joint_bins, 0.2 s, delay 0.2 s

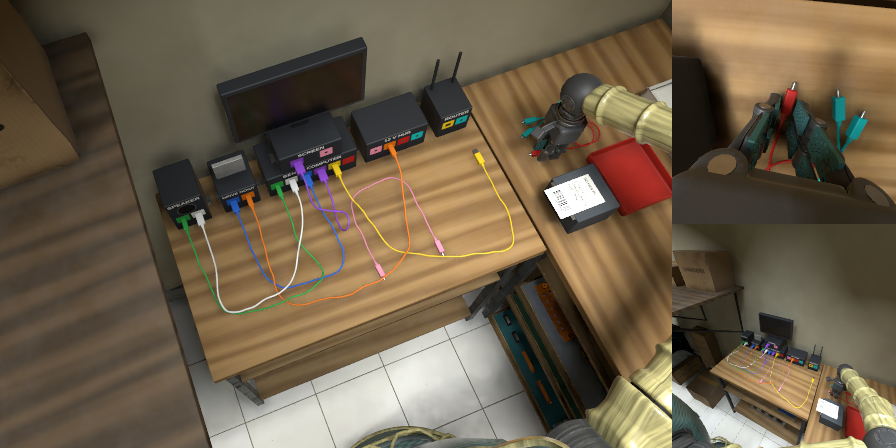R joints 135 60 19 92 -67 -61 -65, 710 -604 18, 0 0 -100, 98 -21 -1, 20. Torso joints 534. Camera 206 136 1320, 36 -13 -92, -36 -93 -1

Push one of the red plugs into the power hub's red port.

128 128 128 128 128 128 128 0 128
